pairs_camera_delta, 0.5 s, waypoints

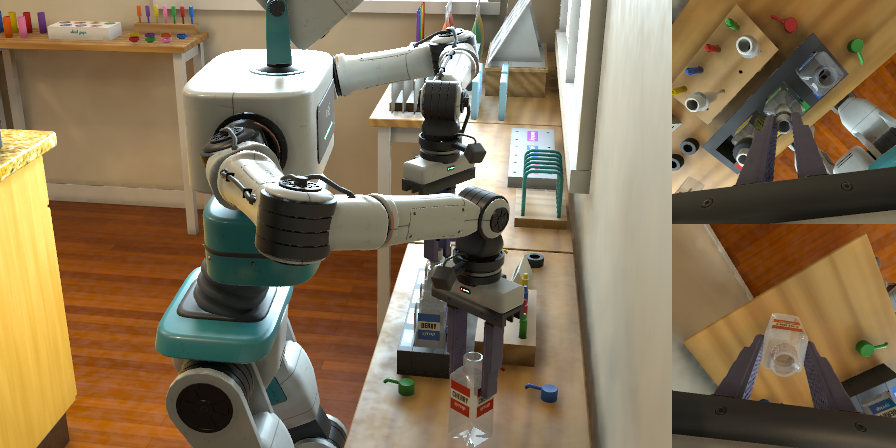R 197 224 1327, 2 92 38, -65 -28 70, 49. L 170 43 1556, 1 92 39, -74 27 -62, 19. Base. Camera 815, -2 -92 -38

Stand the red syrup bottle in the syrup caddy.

R: position x=+0 y=-1 z=+0 grip=-5 | L: position x=+0 y=+14 z=+5 rotation rx=-0.1 ry=+0.0 rz=+0.0 grip=+15 | base forward=+0 left=+0 turn_left=+0.0
